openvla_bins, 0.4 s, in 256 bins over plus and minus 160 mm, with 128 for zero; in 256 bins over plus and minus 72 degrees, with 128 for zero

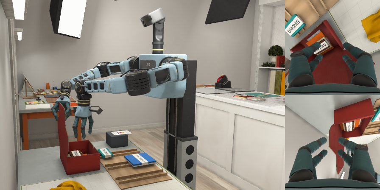R -466 122 1524, 4 76 -64, 100 0 7, 27, tips 19 -22 132, 19 22 131, -19 22 131, -19 -22 131. L -282 179 1275, -6 99 16, -19 15 -97, 55, tips 19 34 131, 19 -37 131, -19 -35 131, -19 36 131. Base. Camera 552, 1 -99 -14

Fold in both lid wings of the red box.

128 128 128 128 128 128 63 128 128 128 128 128 128 128 128 128 128 128 128 119 106 88 128 170 136 65 128 123 128 128 136 128 128 133 128 128 123 128 128 128 128
